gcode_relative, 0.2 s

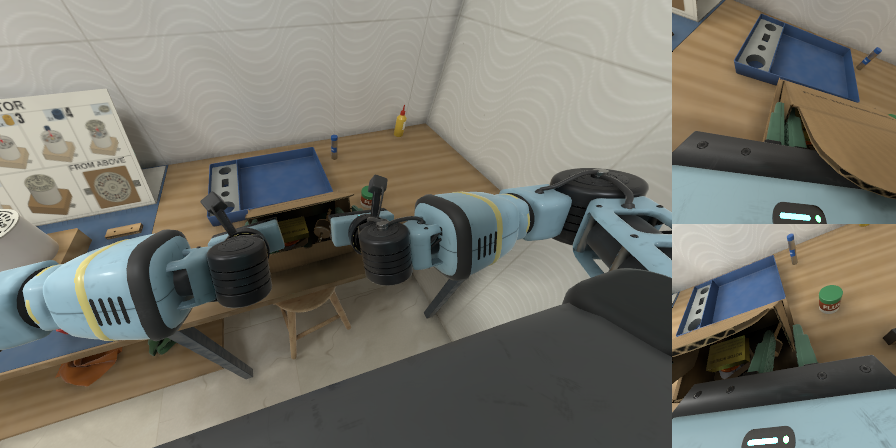R 523 -150 937, 87 -2 -49, -6 -100 -6, 26. L 537 53 941, 84 2 -54, 6 -100 6, 2. Base. Camera 180 -23 1326, 62 -18 -76, -28 -96 0

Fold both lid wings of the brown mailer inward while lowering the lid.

T1 G91 G1 X-23.8 Y-6.1 Z16.6 A0.0 B6.0 C1.0 S21.2
T2 G91 G1 X0.0 Y0.0 Z0.0 A0.0 B0.0 C0.0 S0.3
